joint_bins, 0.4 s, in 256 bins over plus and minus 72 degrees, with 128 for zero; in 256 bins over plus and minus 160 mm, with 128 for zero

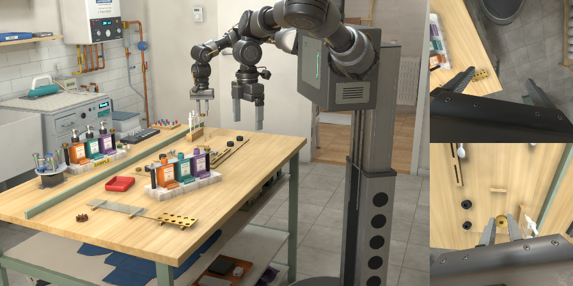R joints 103 62 -124 88 -68 7 -141, 487 -536 162, 0 0 -100, 97 -23 0, 24. L joints 129 43 -120 129 -71 20 -165, 420 289 335, 0 0 -100, -39 92 0, 110. Torso joints 866. Base. Camera 668 1650 709, -10 -95 -30, -99 12 -3

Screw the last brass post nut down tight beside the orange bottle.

128 128 128 128 128 128 128 0 128 128 128 128 128 128 128 255 128 128 128 142
